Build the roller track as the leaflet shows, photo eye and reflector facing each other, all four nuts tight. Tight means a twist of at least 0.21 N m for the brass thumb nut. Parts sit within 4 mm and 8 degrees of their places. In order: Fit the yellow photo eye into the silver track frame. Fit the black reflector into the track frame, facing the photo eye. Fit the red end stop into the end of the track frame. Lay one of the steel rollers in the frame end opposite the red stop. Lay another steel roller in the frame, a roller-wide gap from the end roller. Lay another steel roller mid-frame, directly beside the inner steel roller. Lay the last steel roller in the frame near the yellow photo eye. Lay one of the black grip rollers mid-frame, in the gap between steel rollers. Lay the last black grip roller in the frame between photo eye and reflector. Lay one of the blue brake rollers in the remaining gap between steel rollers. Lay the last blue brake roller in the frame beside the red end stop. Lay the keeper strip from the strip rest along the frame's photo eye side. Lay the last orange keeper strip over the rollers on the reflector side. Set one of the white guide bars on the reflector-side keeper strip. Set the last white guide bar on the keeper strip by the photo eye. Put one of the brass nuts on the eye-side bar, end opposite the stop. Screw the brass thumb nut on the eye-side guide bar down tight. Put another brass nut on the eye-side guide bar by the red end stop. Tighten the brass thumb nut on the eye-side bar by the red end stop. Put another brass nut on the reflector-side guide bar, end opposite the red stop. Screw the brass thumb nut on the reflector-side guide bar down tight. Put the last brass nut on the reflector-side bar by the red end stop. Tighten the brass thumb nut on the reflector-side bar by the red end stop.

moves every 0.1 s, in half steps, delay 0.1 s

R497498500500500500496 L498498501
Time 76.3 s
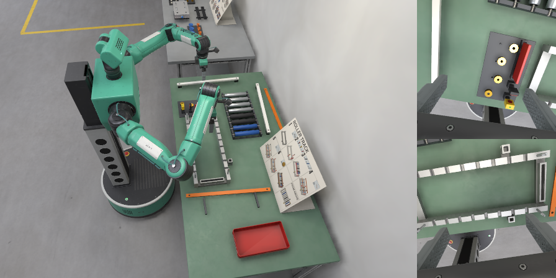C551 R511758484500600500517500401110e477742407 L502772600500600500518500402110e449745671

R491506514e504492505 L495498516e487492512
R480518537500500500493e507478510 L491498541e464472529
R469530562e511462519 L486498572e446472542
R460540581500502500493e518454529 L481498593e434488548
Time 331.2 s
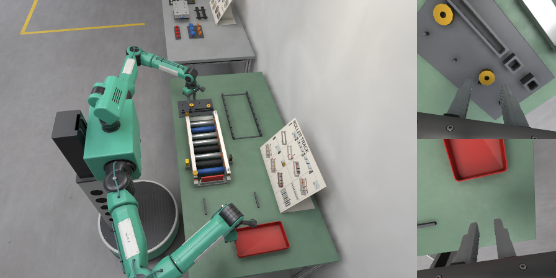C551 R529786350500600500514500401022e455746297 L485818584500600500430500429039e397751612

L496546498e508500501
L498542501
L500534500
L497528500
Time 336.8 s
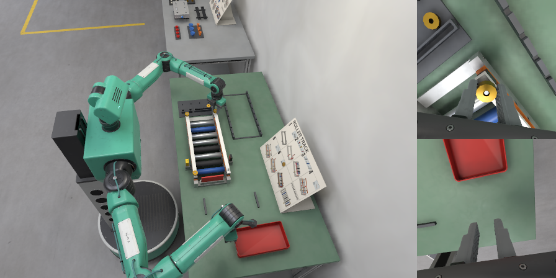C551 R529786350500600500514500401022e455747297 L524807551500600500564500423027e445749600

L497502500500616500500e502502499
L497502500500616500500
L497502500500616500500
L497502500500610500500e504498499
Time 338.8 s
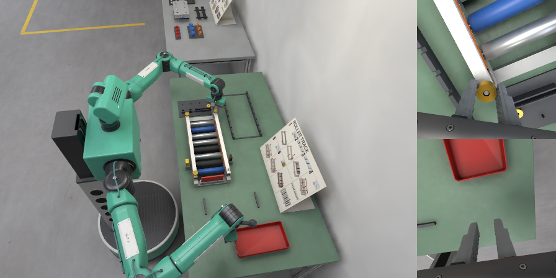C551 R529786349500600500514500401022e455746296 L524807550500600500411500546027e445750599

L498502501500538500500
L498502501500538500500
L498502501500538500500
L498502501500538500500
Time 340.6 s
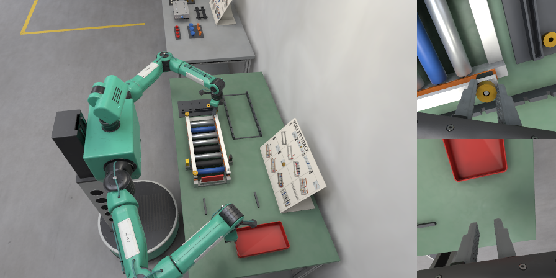C551 R529786349500600500514500401022e455746296 L524807551500600500532500595027e445750600

L498498501500500500514
L498498501500500500509
hold
hold
L497498500500496500500
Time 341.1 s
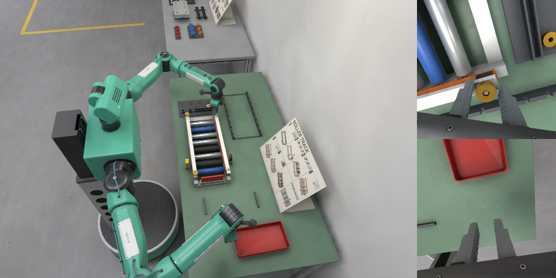C551 R529786349500600500514500401022e455746296 L524807551500600500532500595036e445750600

L497500500500462500500
L497500500500420500500
L498498501500394500500e502502499
L498496501500388500500
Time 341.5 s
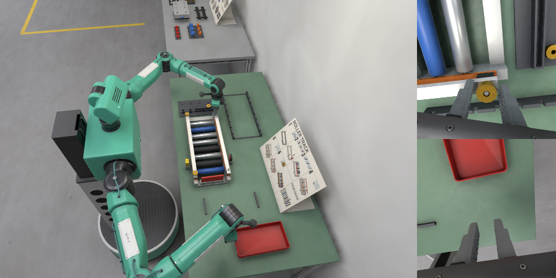C551 R529786349500600500514500401022e455746296 L524807551500600500505500600036e445750600

L498496501500386500500
Re502502503 L497498500500386500500e503500498
L498498501500386500500
L498498501500386500500
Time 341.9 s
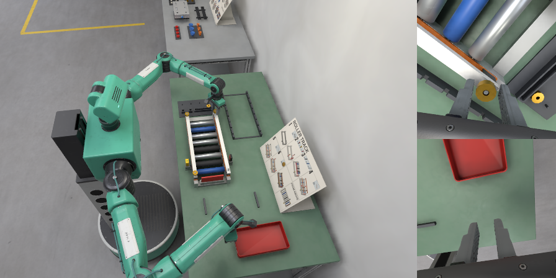C551 R529786349500600500514500401022e454745296 L524807551500600500431500572036e445750600

L497498500500386500500e502500499
Re506506501 L497498500500388500500
L497498500500388500500e502500499
Re507508503 L497500502501386502500
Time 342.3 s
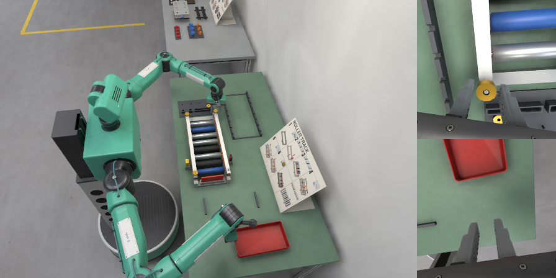C551 R529786350500600500514500401022e454745296 L524807551500600499400500499036e445750600

Re505504504 L498498501500386500500e505496496
L498500501500386500500
L500496500500386500500
L497500500500388500500e503502498
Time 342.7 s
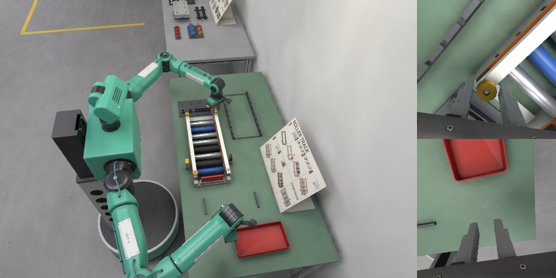C551 R529786349500600500514500401022e455746296 L524807551500600500432500427036e444750600

L497500500500388500500
L498498501500386500500
L497500502500386500500e504500499
Re507510503 L498498501500386500500
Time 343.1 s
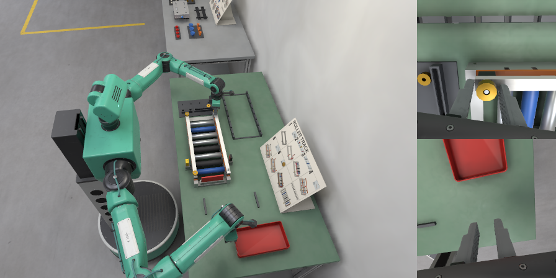C551 R529786349500600500514500401022e454745296 L524807551500600500507500400036e445751599

L498496501500386500500
L497494500500386500500
L496502501500388500500
L498500501500388500500
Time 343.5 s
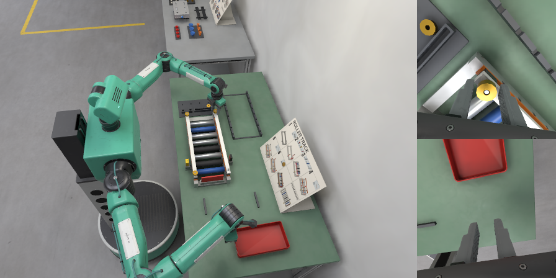C551 R529786349500600500514500401022e455746296 L524807551500600500584500445036e445751600

L498500501500386500500
L497498500500386500500e502500499
L497498500500386500500
L498498501502390499500
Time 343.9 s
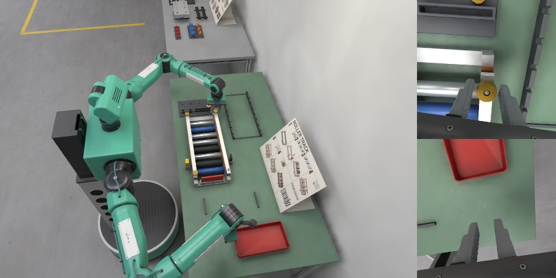C551 R529786349500600500514500401022e455745296 L524807551499600500597501523036e445751600

L498500501502424499500
L498498501500466500500
L497498500
L497498500500500500464
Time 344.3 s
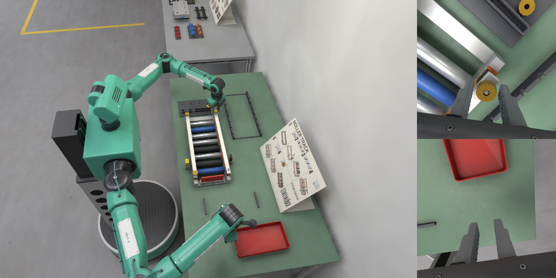C551 R529786349500600500514500401022e455745296 L524807551500600500578500563036e445752599

hold
hold
hold
L497498500500504500500
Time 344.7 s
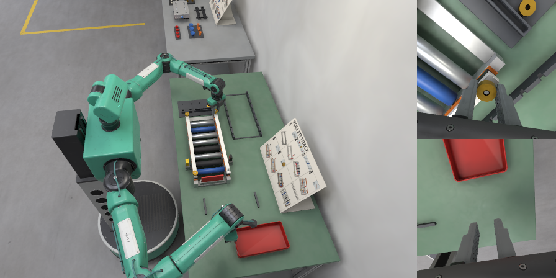C551 R529786350500600500514500401022e455745296 L524807551500600500577500563026e445752599

L497498500500538500500e503494500
Re505502504 L497498500499580498500
L497498500500606500500
L497498500500614500500
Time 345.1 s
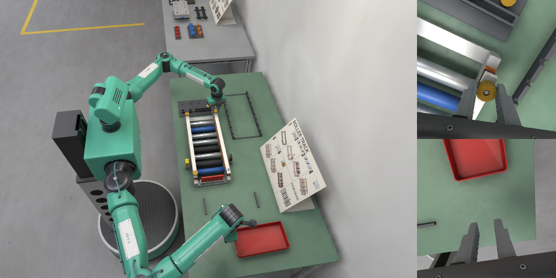C551 R530786349500600500514500401022e455747297 L524807551500600500595500531026e445751600

L497498500500614500500
L497498500498614501500
L497498500498614501500
L496498501500612500500e502500499
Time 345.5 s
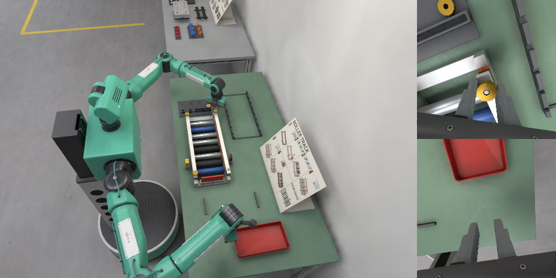C551 R529786349500600500514500401022e455746296 L524807551500600500587500451026e445751600

L497498502500612500500
L498498501500614500500e504494499
Re507506503 L498498501500614500500
L498498501500614500500
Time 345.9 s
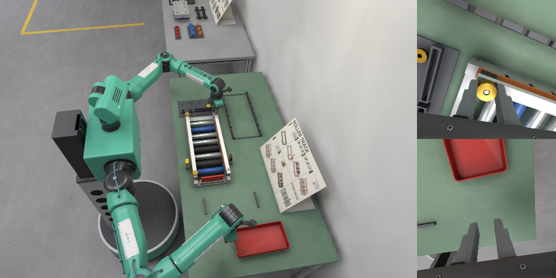C551 R529786349500600500514500401022e454746296 L524807551500600500524500403025e445751600

L497498500500614500500
L496498501500614500500
L497498500498614501500
L497498500498614501500
